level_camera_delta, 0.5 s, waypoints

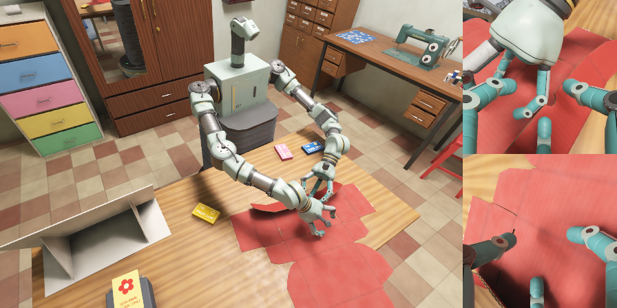R 354 848 480, 65 76 4, -76 65 -6, 71, tips 0 -39 147, 42 19 147, -41 19 146. L 315 798 549, -48 51 -71, -86 -44 26, 58, tips 0 38 147, 33 -20 147, -32 -11 145. Base. Camera 876, 0 71 70, 100 -1 0

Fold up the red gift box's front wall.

R502516500500500501447t500524494i469488492m530488492 L484447582498502498470t500486497i483510495m516502496 B500500500
